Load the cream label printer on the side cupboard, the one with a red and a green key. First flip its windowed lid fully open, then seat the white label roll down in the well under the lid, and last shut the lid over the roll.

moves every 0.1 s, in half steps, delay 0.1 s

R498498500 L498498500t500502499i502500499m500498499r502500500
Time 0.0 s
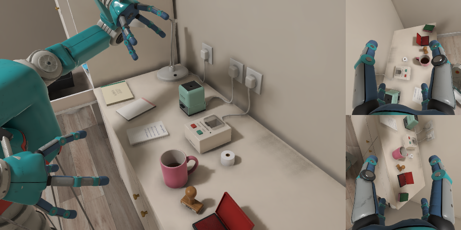C536 R449589333551562559585477452126t500427623i572500623m500572623r428500623e401591241 L480559423562564454458478412126t500573623i573500623m500427623r427500623e437576499

Lt500505498i514500493m500495498r505500501
Lt500505498i516500491r518500505
Li515500490r518500504
Lt500501499i512500491r518500503
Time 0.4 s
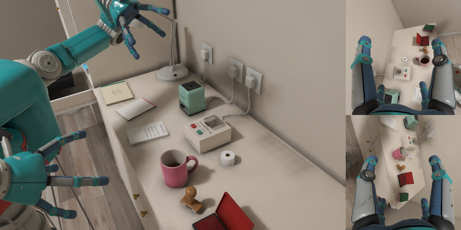C536 R449589333551562559585477452126t500427623i572500623m500572623r428500623e401591241 L480560423562564454458478412126t500577621i585500617m500423621r437500626e437576499

Li511500491r518500502
Lr518500500
Lr518500499
Lr518500498
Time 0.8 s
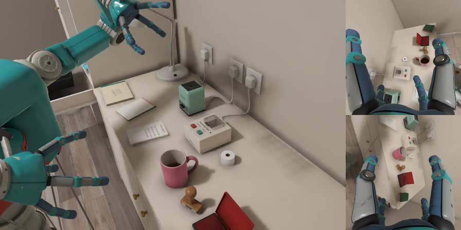C536 R449589332551562559585477452126t500427623i572500623m500572623r428500623e401591241 L480560423562564454458478412126t500578621i597500608m500423621r459500628e437576499

Lr517500497
Lr517500495
Lr517500494
Lr516500493
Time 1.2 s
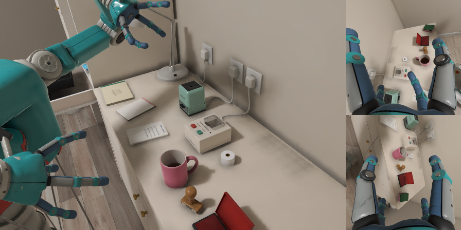C536 R449589332551562559585477452126t500427623i572500623m500572623r428500623e401591241 L480560423562564454458478412126t500578621i598500607m500423621r480500624e437576499

Lr515500492
Lr514500492
L498496500r512500493
L498494500r511500494
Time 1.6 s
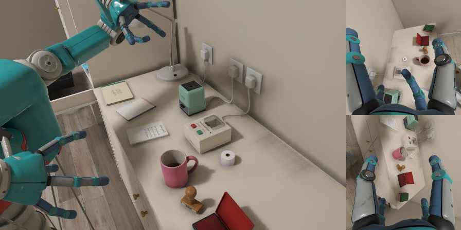C536 R449589332551562559585477452126t500427623i572500623m500572623r428500623e401591241 L480560423562564454458478412126t500578621i598500607m500423621r498500615e437576499

Lr508500495
hold
hold
L506518504500494504500
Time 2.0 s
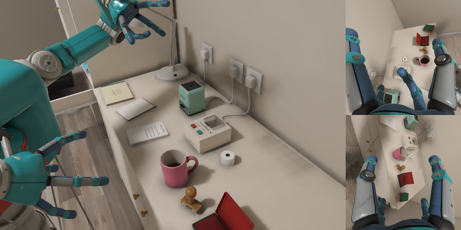C536 R449589333551562559585477452126t500427623i572500623m500572623r428500623e401591241 L480559423562564454458478412126t500578621i598500607m500423621r507500610e437575499

L516542507502486508500
L527564510505480514500
L531578512505476518500
L535586512505472518500
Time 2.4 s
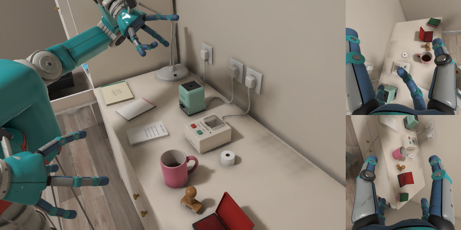C536 R449589332551562559585477452126t500427623i572500623m500572623r428500623e401591241 L484570425562570463470477407126t500578621i598500607m500423621r507500609e436577499

L537588514505472518500
L537590514507472520500
L537590512507470520500
L537588512507470520500e527522482
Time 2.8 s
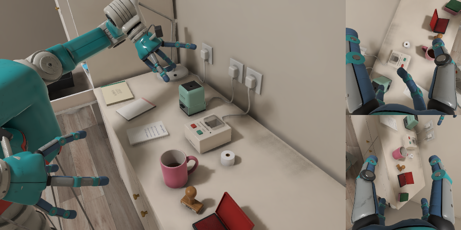C536 R449589333551562559585477452126t500427623i572500623m500572623r428500623e401591241 L491588427558578477491479403126t500578621i598500607m500423621r507500609e436579499

L537590512507470522500
L537592512507470524500
L539590510507470524500
L539590508509470523500
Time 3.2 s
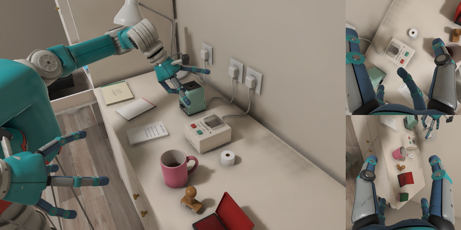C536 R449589332551562559585477452126t500427623i572500623m500572623r428500623e401591241 L501611431545589496519486403126t500578621i598500607m500423621r507500609e443585494

L537588508509472523500
L533578508509474521500
L524562507507478518500
L514536503505488510500
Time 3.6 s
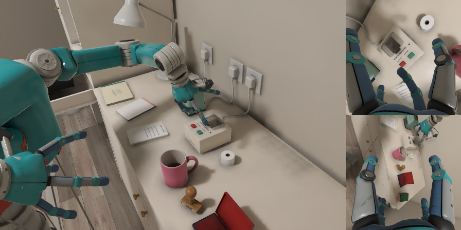C536 R449589332551562559585477452126t500427623i572500623m500572623r428500623e401591241 L508630433528595510541498409126t500578621i598500607m500423621r507500609e451594485

L506514502502494504500
L500502502
hold
hold
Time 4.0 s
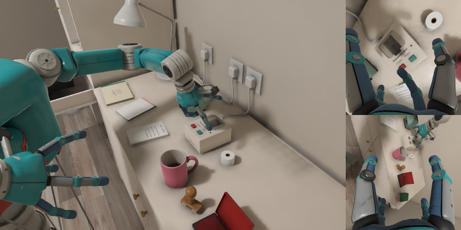C536 R449589332551562559585477452126t500427623i572500623m500572623r428500623e401591241 L510634433525596513545500411126t500578621i598500607m500423621r507500609e453597482

L500498500
hold
hold
L502512504496500504500
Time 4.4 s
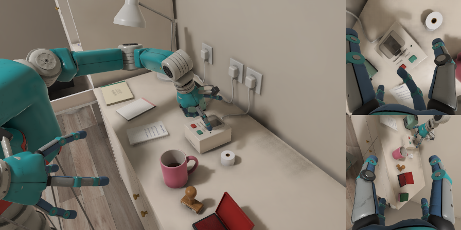C536 R449589332551562559585477452126t500427623i572500623m500572623r428500623e401591241 L510634433525596513545500410126t500578621i598500607m500423621r507500609e453597482

L504528506495500510500
L508538508493500514500
L510538507493498514500
L508538508493498514500
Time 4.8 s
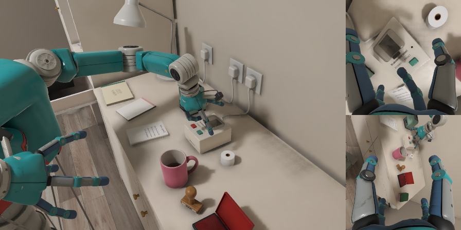C536 R449589332551562559585477452126t500427623i572500623m500572623r428500623e401591241 L511641434517598509545500411126t500578621i598500607m500423621r507500609e453599481

L508536508493500512500
L506530506
L504524504
L506514506
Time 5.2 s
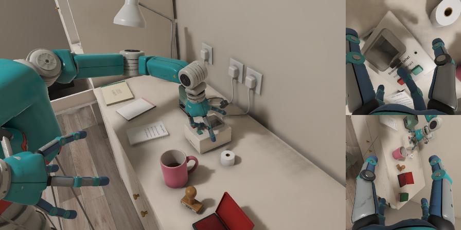C536 R449589332551562559585477452126t500427623i572500623m500572623r428500623e401591241 L513648435509599505545500411126t500578621i598500607m500423621r507500609e453602480

L506504506
L508500504
L508500504r499500502
L506500504505500490500r498500504
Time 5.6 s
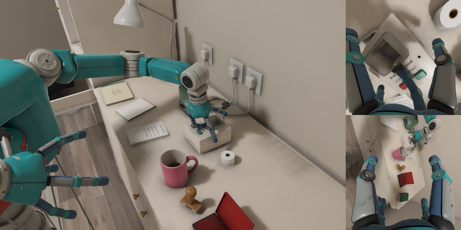C536 R449589332551562559585477452126t500427623i572500623m500572623r428500623e401591241 L515650436510599505545500411126t500578621i598500607m500423621r508500608e453603479

L504502504511500479500e489510511
L504504506512500473500r500500503
L504506506514500473500r501500502
L506508506514500473500r502500501
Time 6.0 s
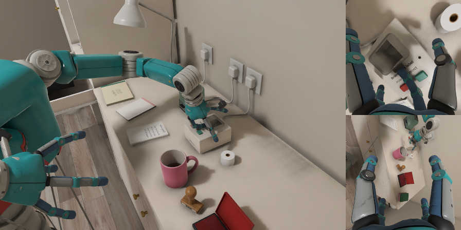C536 R448589332551562560585477452126t500427623i572500623m500572623r428500623e401591241 L515649436525596512545500411126t500578621i598500607m500423621r507500611e452604481

R502498502 L506510506512498473500r504500498
L508512506513498475500r504500496
L508512508513500479500r503500494
L508510508511500479500r500500496
